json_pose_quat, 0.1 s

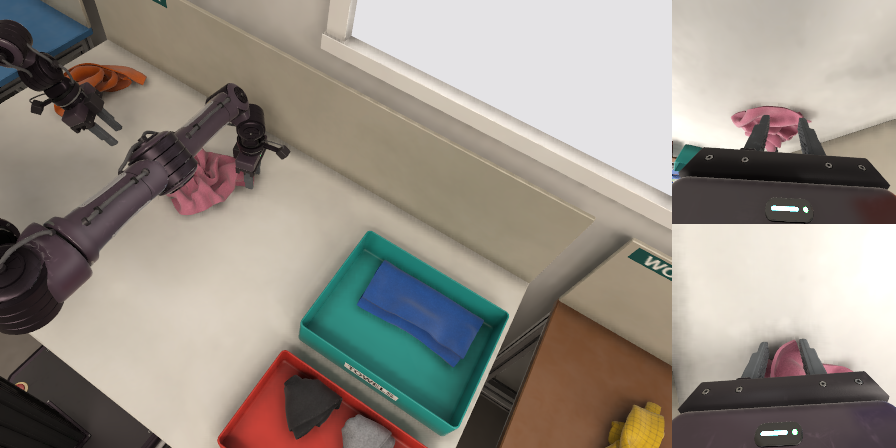R 664 -153 842, 0 0 -100, -95 -31 0, 44. L 500 151 943, 28 -41 -87, 82 57 0, 40. Base. Camera 37 -680 1872, 51 21 -83, 54 -84 12
{"right": {"position": [0.664, -0.153, 0.842], "rotation": [0.001, -0.809, 0.588, -0.001], "gripper": 0.044}, "left": {"position": [0.500, 0.151, 0.943], "rotation": [0.228, 0.447, 0.857, -0.120], "gripper": 0.040}, "base": [0.000, 0.000, 0.000]}

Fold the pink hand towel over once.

{"right": {"position": [0.662, -0.150, 0.838]}, "left": {"position": [0.500, 0.150, 0.943], "rotation": [0.228, 0.447, 0.856, -0.120]}}
